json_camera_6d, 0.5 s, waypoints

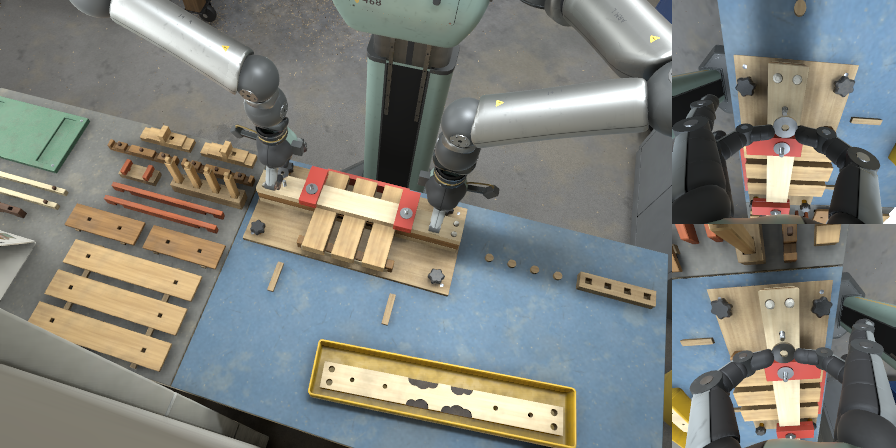R -117 -112 1124, 3 43 90, 29 -87 40, 20, tips 0 -20 129, 23 84 143, 0 18 130, -23 77 145. L 213 -23 1069, 3 45 89, -30 86 -42, 21, tips 0 21 129, 23 -79 145, 0 -17 130, -23 -78 145. Base. Camera 1064, -3 -44 -90
{"right": {"position": [-0.117, -0.112, 1.124], "rotation": [-0.957, -0.246, 0.153, 0.288, -0.868, 0.404], "gripper": 0.020, "thumb": [0.000, -0.020, 0.129], "index": [0.023, 0.084, 0.143], "middle": [0.000, 0.018, 0.130], "ring": [-0.023, 0.077, 0.145]}, "left": {"position": [0.213, -0.023, 1.069], "rotation": [0.954, 0.252, -0.162, -0.298, 0.857, -0.420], "gripper": 0.021, "thumb": [0.000, 0.021, 0.129], "index": [0.023, -0.079, 0.145], "middle": [0.000, -0.017, 0.130], "ring": [-0.023, -0.078, 0.145]}, "base": [0.000, 0.000, 0.000]}

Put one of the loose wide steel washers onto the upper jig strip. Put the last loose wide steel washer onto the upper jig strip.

{"right": {"position": [-0.118, -0.107, 1.131], "rotation": [-0.957, -0.245, 0.156, 0.288, -0.864, 0.413], "gripper": 0.006, "thumb": [0.000, -0.014, 0.127], "index": [0.023, 0.089, 0.140], "middle": [0.000, 0.009, 0.125], "ring": [-0.023, 0.077, 0.146]}, "left": {"position": [0.213, -0.020, 1.076], "rotation": [0.954, 0.252, -0.162, -0.298, 0.857, -0.420], "gripper": 0.006, "thumb": [0.000, 0.017, 0.127], "index": [0.023, -0.079, 0.145], "middle": [0.000, -0.010, 0.126], "ring": [-0.023, -0.078, 0.145]}, "base": [0.000, 0.000, 0.000]}
